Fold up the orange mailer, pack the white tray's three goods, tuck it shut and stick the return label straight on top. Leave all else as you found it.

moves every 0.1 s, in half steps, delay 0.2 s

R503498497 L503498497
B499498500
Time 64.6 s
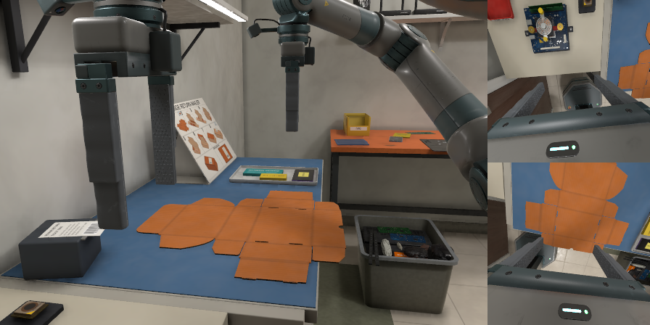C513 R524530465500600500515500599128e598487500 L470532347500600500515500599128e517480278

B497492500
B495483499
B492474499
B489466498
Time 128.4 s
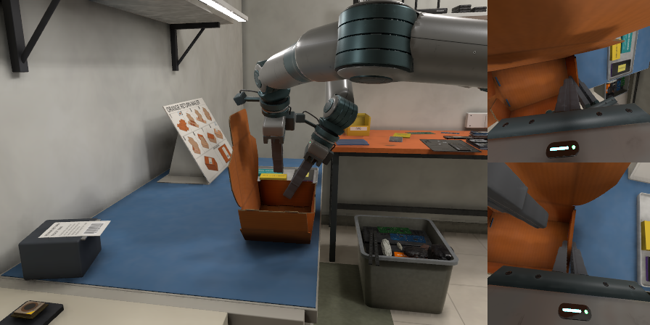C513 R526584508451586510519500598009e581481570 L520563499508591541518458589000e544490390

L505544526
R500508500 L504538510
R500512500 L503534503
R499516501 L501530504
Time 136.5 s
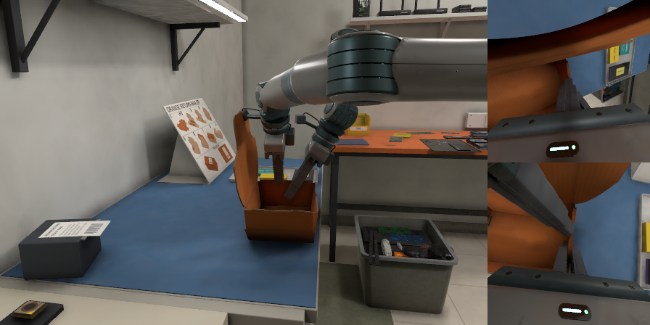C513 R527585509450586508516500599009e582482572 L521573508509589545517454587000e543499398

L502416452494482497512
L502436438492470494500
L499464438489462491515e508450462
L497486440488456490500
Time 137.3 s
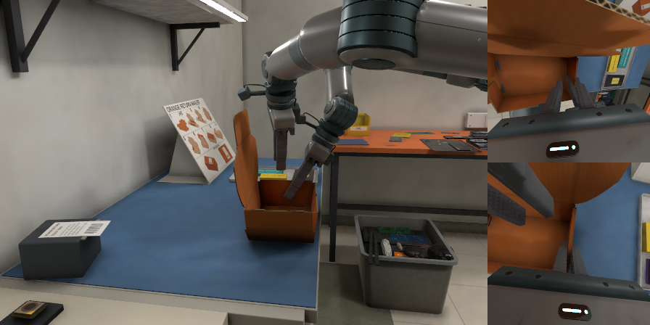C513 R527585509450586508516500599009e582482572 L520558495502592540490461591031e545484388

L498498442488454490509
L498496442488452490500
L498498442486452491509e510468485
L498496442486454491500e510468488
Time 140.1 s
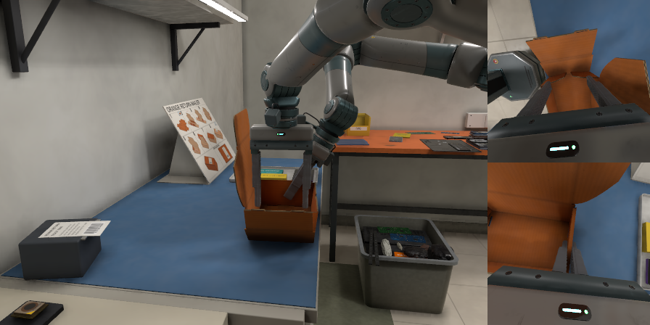C513 R527585508450586508516500599009e582482571 L517572451500600500401500516091e549471379

R496530498 L501536499
R497530497
R497530497 L500536500
R499530499 L501536501500500500492
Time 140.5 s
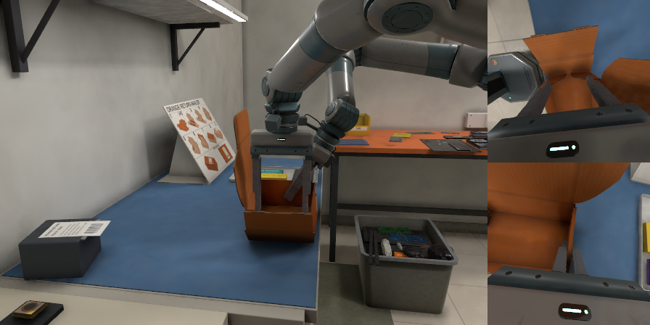C513 R526586508449585509516500599009e581483571 L517574451499600500401499516090e548474380

R499530499
R500530497 L503534503501500499486
R500528497
R500526497 L501530504
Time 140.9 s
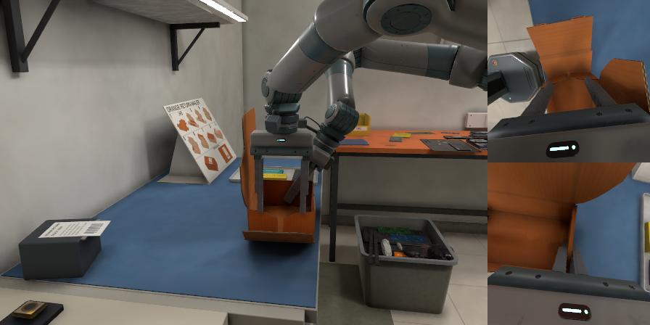C513 R526588509449585509516500599009e581485571 L517575451500600499401500517075e548474381

hold
hold
hold
L501530504503498500497
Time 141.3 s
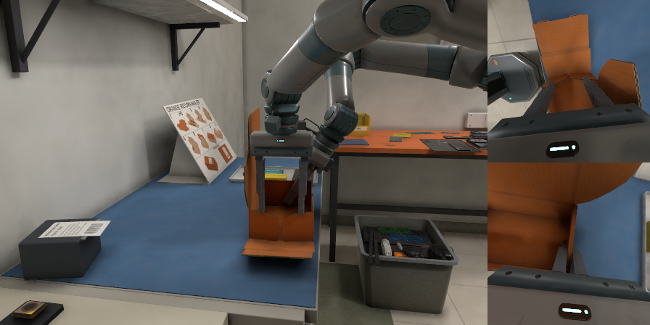C513 R526589509449586509516499599009e581486571 L517575451500600499401500517074e548474381

hold
R500518497499498499495
hold
L501528501501500501500
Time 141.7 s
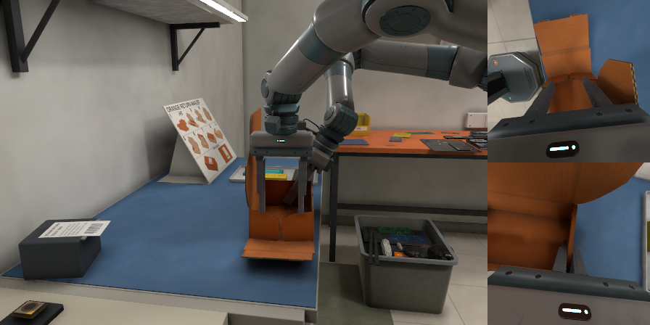C513 R526589509449586509516500599009e581486571 L517575451500600499401500516072e548474381

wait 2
R499520496496500498500
R499522496493500498500
hold
R497524494492498500500
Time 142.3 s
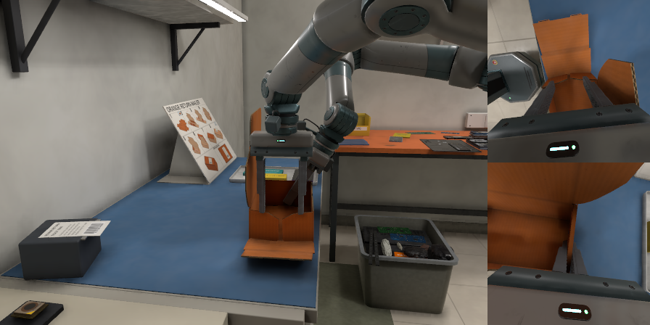C513 R526589509449586508516500599009e581486571 L517575451500600499401500516072e548474381

R497524494492498500500
R497524494490498498500
R497526494489498500500
hold
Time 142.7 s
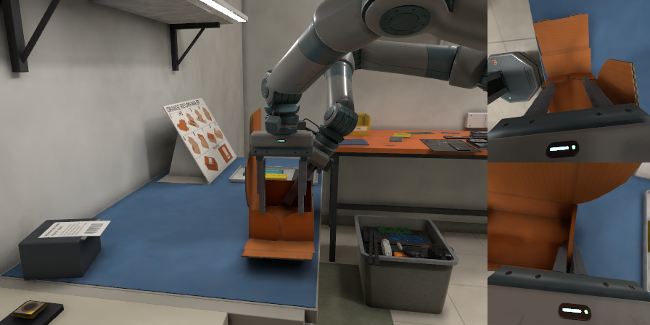C513 R526589508449586508516501599009e581486572 L517575451500600499401500516072e548474381

R496526493489498500500
R496526493487498501500
hold
hold
hold
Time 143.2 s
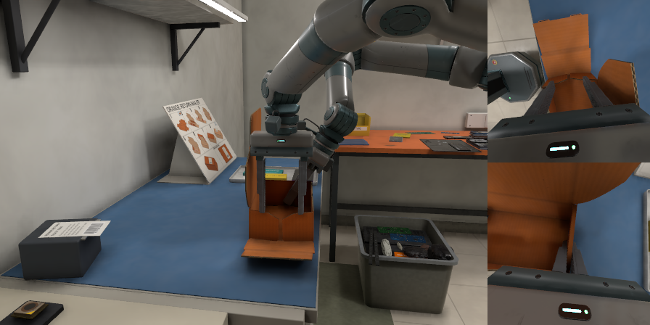C513 R526589508449586507517502599009e581486572 L517575451500600499401500516072e548474381

R497526494493496498500 L501528501503500500511
R496526496496496498500
R496528496497498497500
L503532500501500499496
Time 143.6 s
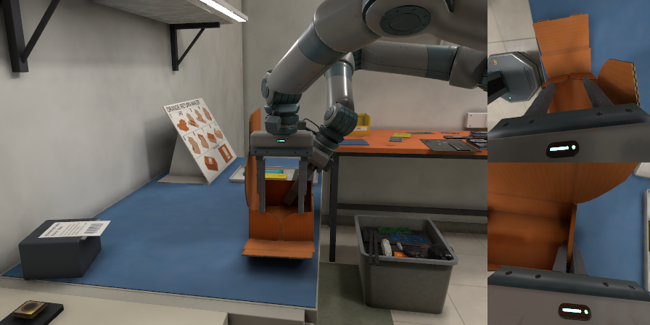C513 R526589508449586507517501599009e581486572 L516574452499600500401499516081e548474381

R496528496496498498500
R496528496 L501530501500500500496
R496530496
L501528501500500500510
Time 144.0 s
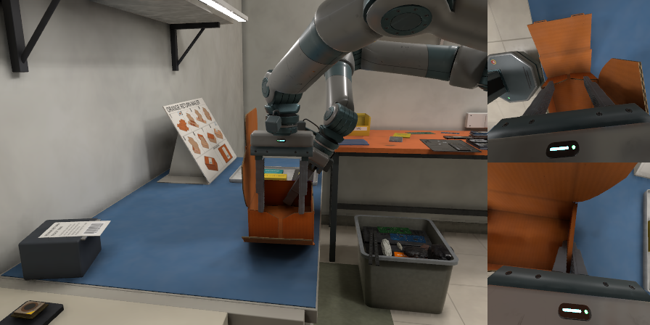C513 R526589509450586508517501599009e581486572 L517575452499600500401500516073e548474381

hold
hold
L503532500
L503532500501500499496
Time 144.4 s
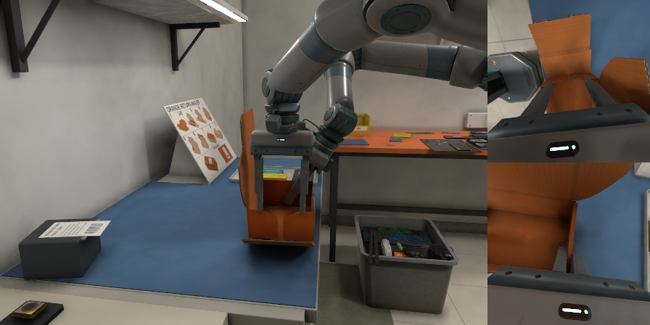C513 R526589509450586508517501599009e581486571 L516574452499600499401499516081e548474381

R496530496
L503532500501500499494
hold
R496532496
